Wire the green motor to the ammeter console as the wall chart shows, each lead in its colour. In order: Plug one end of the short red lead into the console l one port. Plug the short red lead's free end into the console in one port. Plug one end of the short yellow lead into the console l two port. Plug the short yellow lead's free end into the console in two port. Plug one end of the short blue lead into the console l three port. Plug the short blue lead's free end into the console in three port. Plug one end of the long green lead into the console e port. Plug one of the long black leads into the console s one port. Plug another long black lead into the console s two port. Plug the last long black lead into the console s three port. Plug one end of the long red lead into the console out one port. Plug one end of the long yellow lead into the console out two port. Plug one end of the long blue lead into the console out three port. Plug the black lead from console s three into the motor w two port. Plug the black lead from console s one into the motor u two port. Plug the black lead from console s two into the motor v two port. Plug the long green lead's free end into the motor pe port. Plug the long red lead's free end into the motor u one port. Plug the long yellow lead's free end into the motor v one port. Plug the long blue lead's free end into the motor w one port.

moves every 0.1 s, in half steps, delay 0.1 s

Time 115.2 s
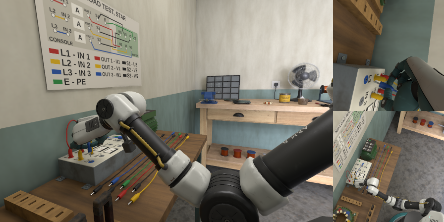C510 R437550377465565567412500453000t518536606i519556608m507545563r490544555l478542550e529556320

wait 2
R500502502498502501500
R497508505
R496512507496500501500
R497510505495500503500t500507497r500500501
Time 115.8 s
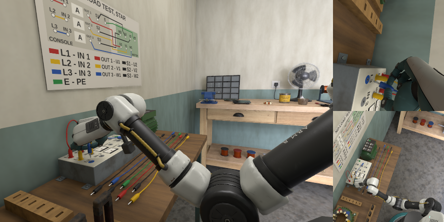C510 R436551378465566566411499454000t518536606i519556608m507545563r490544555l478542550e529556320

R499508504
R500510500
R501508496500500500500
R501506496
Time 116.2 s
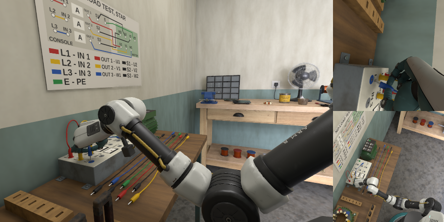C510 R436554379464567565411497454000t517536606i519556608m507545563r490543556l478542551e530557322

R503504495
R504502493
R506500491t501508496i502489493
R506496491t501508497i502490494
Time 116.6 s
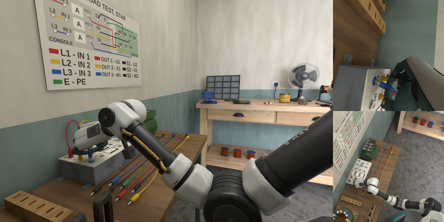C510 R436555379464567565411497454000t517536606i519556608m507545563r490544556l478542551e531558321

R506496491t501507497
R506498491504500501500t501508496i500490493
R507498489518500509500t502510495i499488491
R507496487535500517500t503512494i500486490
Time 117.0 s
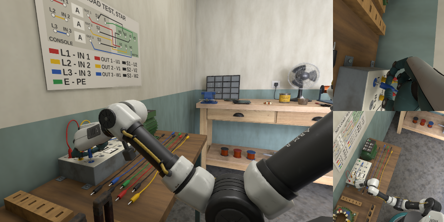C510 R437555377464566566411497454000t516536606i521556608m507545563r490544556l478542551e532558320

R508496483544502523500t503514492i503485489
R506498485544502523500t504516491i504483488
R504500491529500515500t504518490i504482486
R501500494
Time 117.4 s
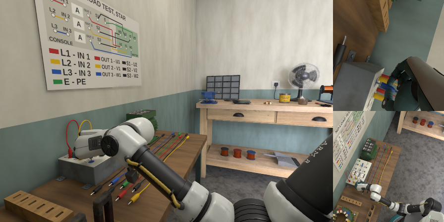C510 R438554376457539581411497454000t516536606i519556608m507545563r490544556l478542551e538565309

hold
hold
hold
hold
